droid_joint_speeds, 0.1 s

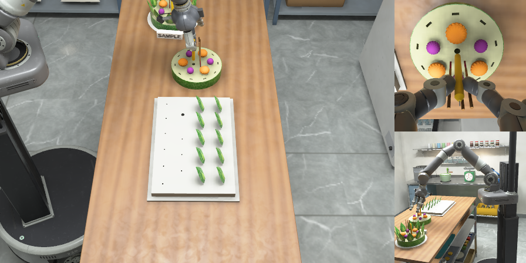R joints 19 38 19 97 -33 42 -65, 693 -59 151, 21 -4 -98, 41 91 5, 6, tips 0 -18 175, 30 99 175, 0 12 178, -30 102 174. Torso joints 868. Base. Camera 183 -1234 1293, 25 55 -80, 92 -40 1

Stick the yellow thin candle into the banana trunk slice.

[0.00, 0.04, -0.01, 0.00, 0.00, -0.04, 0.02, 1.00, 0.000, 0.000, 0.000, 0.000, 0.000, 0.000, 0.000, 0.000, 0.000, 0.000, 0.000, 0.000, -0.001, 0.000, 0.000, 0.00]
